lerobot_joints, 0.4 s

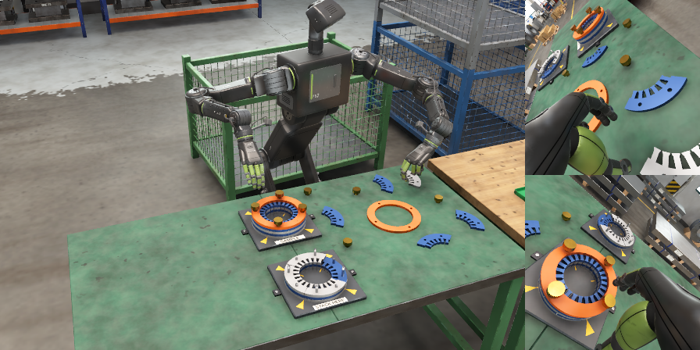R joints 112 114 -108 124 70 -62 23, 334 -484 168, 0 1 -100, 99 -17 0, 96, tips 15 -12 123, 21 106 124, 4 106 125, -13 107 122, -28 104 102. L joints 73 36 -81 72 110 -66 -67, 529 129 74, 2 0 -100, 6 100 1, 58, tips 15 -10 125, 23 -84 126, 6 -84 126, -10 -40 66, -22 -39 60. Torso joints 444. Base. Camera 1781 -1312 1217, -73 43 -53, 52 86 -1
{"right_j1.pos": 111.9, "right_j2.pos": 114.3, "right_j3.pos": -108.3, "right_j4.pos": 124.1, "right_j5.pos": 70.0, "right_j6.pos": -61.9, "right_j7.pos": 23.5, "right_grip.pos": 100, "right_thumb_x.pos": 15.0, "right_thumb_y.pos": -12.1, "right_thumb_z.pos": 123.1, "right_index_x.pos": 21.1, "right_index_y.pos": 105.7, "right_index_z.pos": 124.2, "right_middle_x.pos": 4.0, "right_middle_y.pos": 106.3, "right_middle_z.pos": 125.3, "right_ring_x.pos": -12.5, "right_ring_y.pos": 106.7, "right_ring_z.pos": 121.6, "right_little_x.pos": -28.1, "right_little_y.pos": 104.4, "right_little_z.pos": 102.2, "left_j1.pos": 72.8, "left_j2.pos": 35.6, "left_j3.pos": -81.4, "left_j4.pos": 72.0, "left_j5.pos": 110.3, "left_j6.pos": -65.6, "left_j7.pos": -66.8, "left_grip.pos": 61, "left_thumb_x.pos": 15.2, "left_thumb_y.pos": -10.4, "left_thumb_z.pos": 124.6, "left_index_x.pos": 23.3, "left_index_y.pos": -83.6, "left_index_z.pos": 125.5, "left_middle_x.pos": 6.2, "left_middle_y.pos": -83.6, "left_middle_z.pos": 125.6, "left_ring_x.pos": -10.0, "left_ring_y.pos": -40.5, "left_ring_z.pos": 66.1, "left_little_x.pos": -21.6, "left_little_y.pos": -39.3, "left_little_z.pos": 59.6, "t1.pos": 443.8, "forward.pos": 0.0, "left.pos": 0.0, "turn_left.pos": 0.0}

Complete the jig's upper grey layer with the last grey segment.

{"right_j1.pos": 112.0, "right_j2.pos": 114.3, "right_j3.pos": -108.2, "right_j4.pos": 124.1, "right_j5.pos": 70.1, "right_j6.pos": -62.0, "right_j7.pos": 23.4, "right_grip.pos": 100, "right_thumb_x.pos": 14.9, "right_thumb_y.pos": -12.0, "right_thumb_z.pos": 123.1, "right_index_x.pos": 21.1, "right_index_y.pos": 105.6, "right_index_z.pos": 124.3, "right_middle_x.pos": 3.9, "right_middle_y.pos": 106.3, "right_middle_z.pos": 125.3, "right_ring_x.pos": -12.6, "right_ring_y.pos": 106.7, "right_ring_z.pos": 121.6, "right_little_x.pos": -28.2, "right_little_y.pos": 104.3, "right_little_z.pos": 102.2, "left_j1.pos": 70.1, "left_j2.pos": 41.7, "left_j3.pos": -81.1, "left_j4.pos": 73.1, "left_j5.pos": 113.9, "left_j6.pos": -75.8, "left_j7.pos": -85.9, "left_grip.pos": 61, "left_thumb_x.pos": 15.2, "left_thumb_y.pos": -10.5, "left_thumb_z.pos": 124.6, "left_index_x.pos": 23.3, "left_index_y.pos": -83.5, "left_index_z.pos": 125.5, "left_middle_x.pos": 6.0, "left_middle_y.pos": -84.2, "left_middle_z.pos": 125.6, "left_ring_x.pos": -10.0, "left_ring_y.pos": -40.4, "left_ring_z.pos": 66.2, "left_little_x.pos": -21.5, "left_little_y.pos": -39.3, "left_little_z.pos": 59.4, "t1.pos": 443.0, "forward.pos": 0.0, "left.pos": 0.0, "turn_left.pos": 0.0}
